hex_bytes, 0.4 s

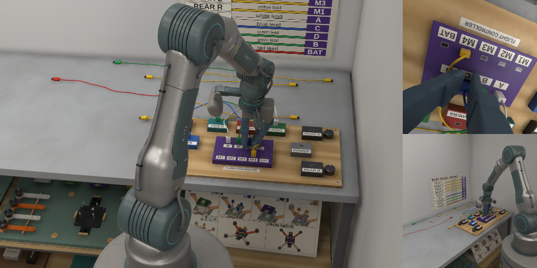R 99 1143 1297, -6 100 3, -99 -6 10, 11. Base. Camera 1964, -2 65 76, 100 3 0

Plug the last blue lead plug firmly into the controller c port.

7C27F074D82E7B57F8C3F800800800
